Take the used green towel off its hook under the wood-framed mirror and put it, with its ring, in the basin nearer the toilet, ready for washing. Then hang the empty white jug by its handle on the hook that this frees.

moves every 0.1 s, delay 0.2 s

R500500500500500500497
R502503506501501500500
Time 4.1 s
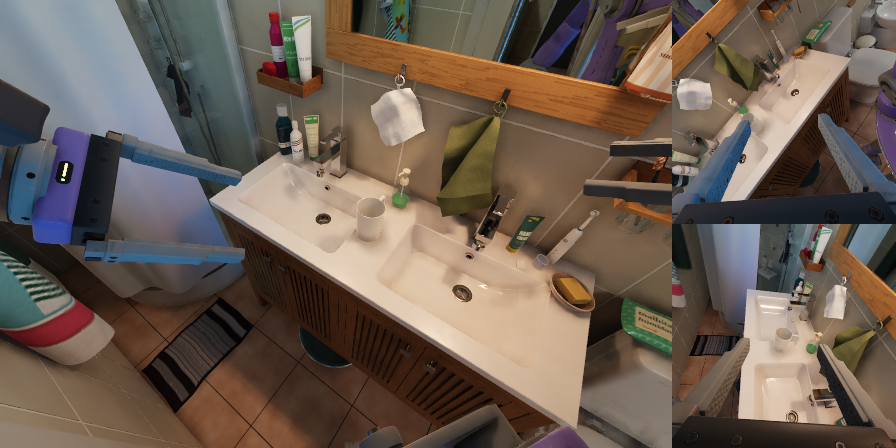C548 R585552320442546567571488569080e531553239 L476553300574558533516532407080e474556199

R505507515503502500494
R508512527505504501500
R512516538507506501495
R513518545508507501500
R513518547508508502494
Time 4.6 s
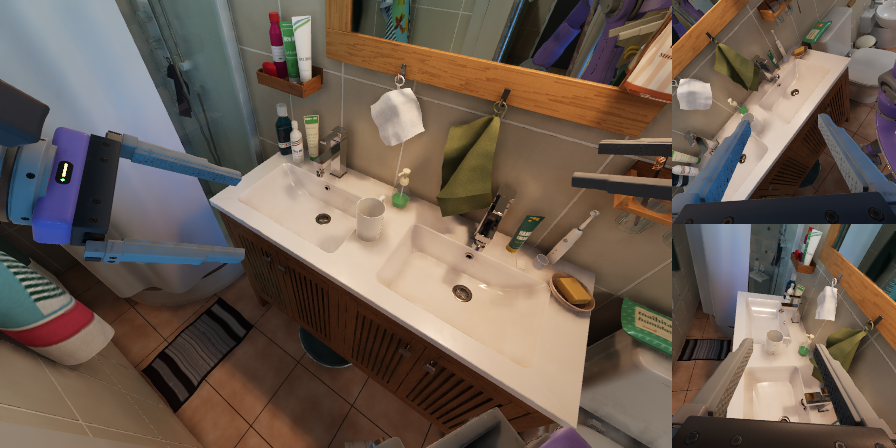C548 R587556328445542572574485566067e532553239 L476553300574558533516532407080e474556199

R513517548508508504500
R513517549509509505495
R513516550508509505500
R512515550507509506495
R511514550507509507500
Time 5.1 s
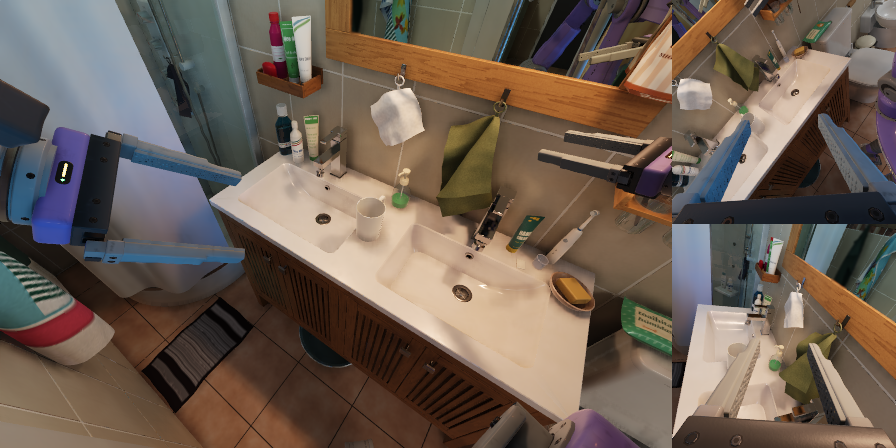C548 R594565354454527584583481552056e538552240 L476553300574558533516532407080e474556199

R511513550507509507494
R511512551506509508500
R510512551505509509495
R509511550505508510500
R508510548504508510500
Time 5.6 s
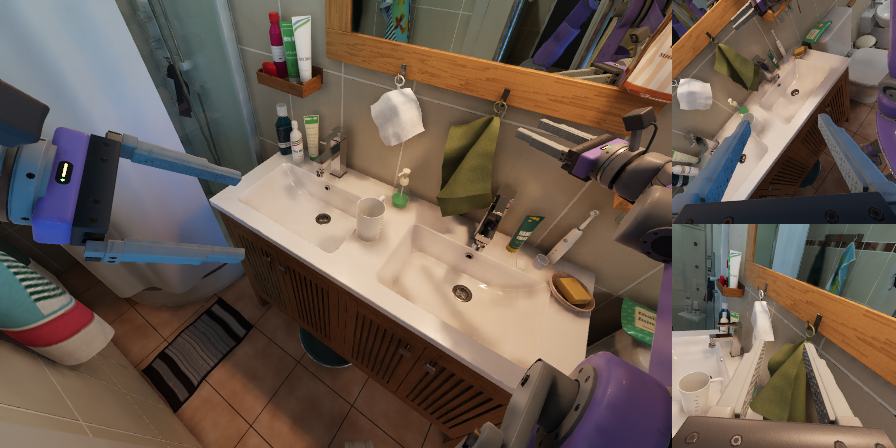C548 R600572381465511593592488537040e548553249 L476553300574558533516532407080e474556199

R507508540503507508500
R505505529502505506500
R503503516501503503500
R501501506501502501497
R500500501500501500497
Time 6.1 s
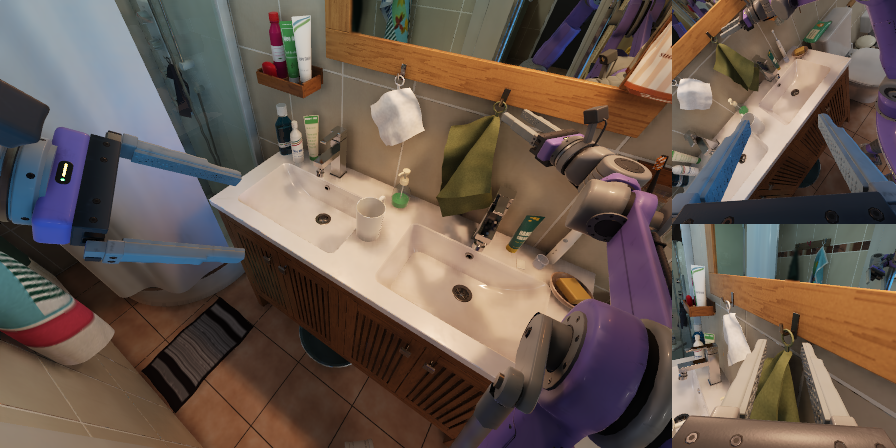C548 R603576402474501597597500526040e556556260 L476553300574558533516532407080e474556199

R500500500500500500500
hold
hold
hold
R500500500
R499503504497500499500
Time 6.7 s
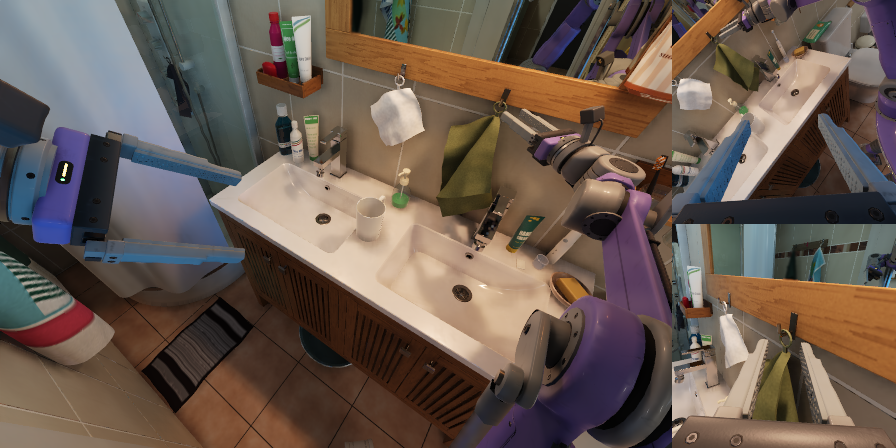C548 R603577403475500597597500525037e557557261 L476553300574558533516532407080e474556199

R499507508494500499497
R498511512492500498500
R497513515491500498500
R495512519492500498500
R494511522494501498500
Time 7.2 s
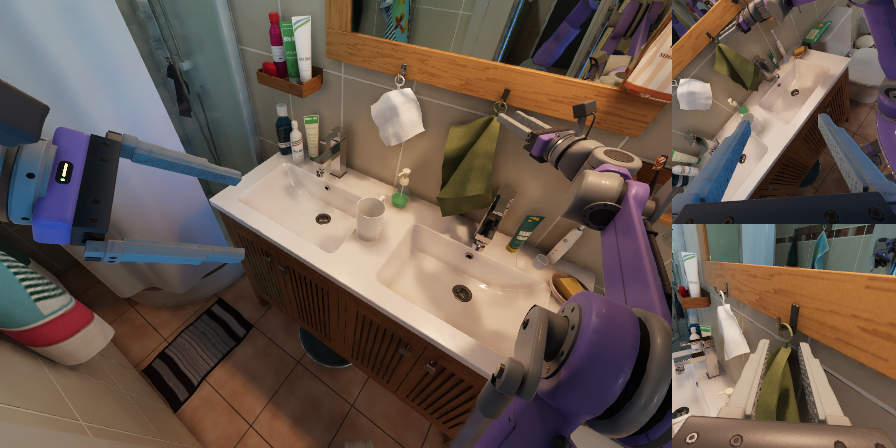C548 R603579406475508597597500525034e558557263 L476553300574558533516532407080e474556199

R495507521496501499500
R496504517
R498502510
hold
hold
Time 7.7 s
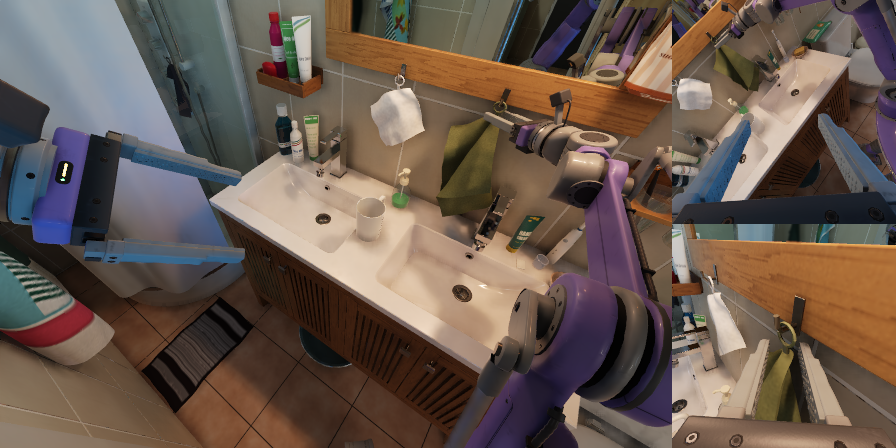C548 R600584417476518595597500524034e560560269 L476553300574558533516532407080e474556199

R500500499500500500466
R500500500
hold
hold
hold
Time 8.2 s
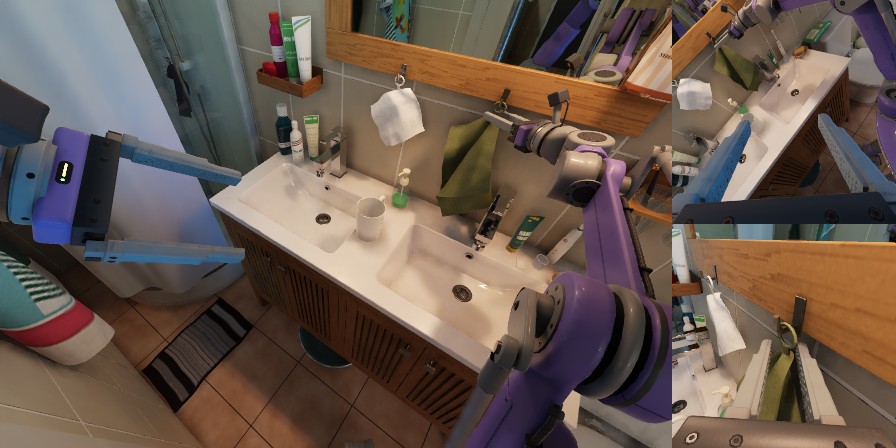C548 R600584417476518595597500524021e560561270 L476553300574558533516532407080e474556199

hold
hold
hold
hold
R499497498496500503500
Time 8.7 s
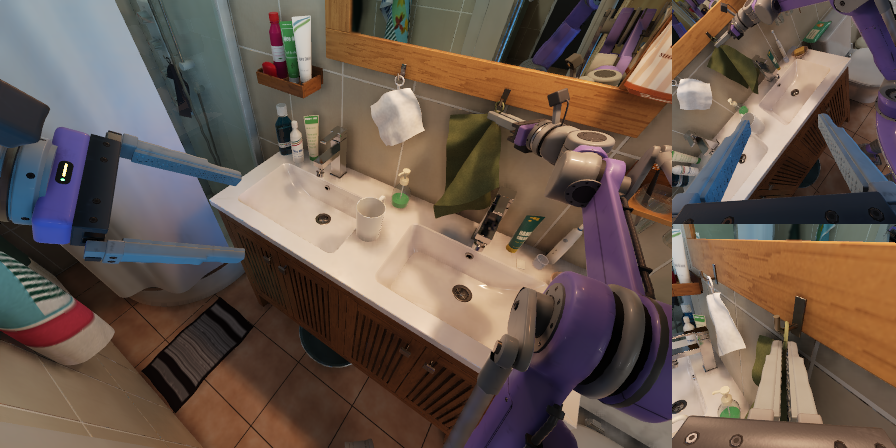C548 R600584417476518595597500524005e560561270 L476553300574558533516532407080e474556199

R498495496491500507500
R497494494487500509500
R496495494485500510500
R495495493486500510500
R495494493487500510500
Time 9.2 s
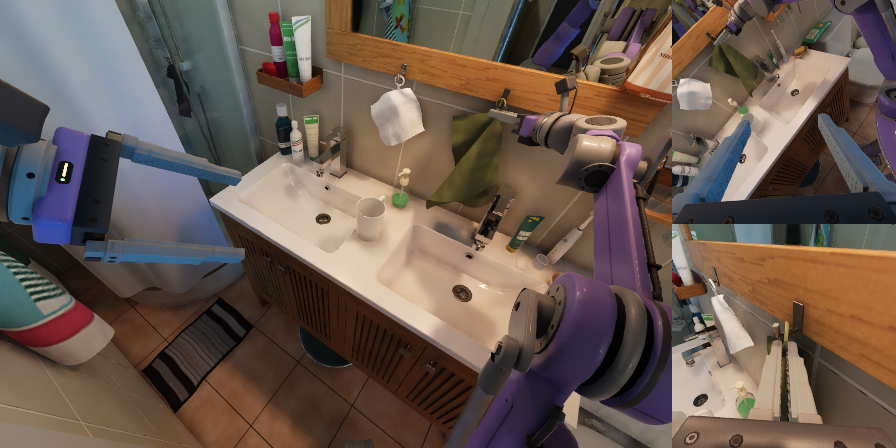C548 R599582415474529592596514523005e560561270 L476553300574558533516532407080e474556199

R494494492489500508500
R494494491492500506500
R493494490496500504500
R492494489
R490495487
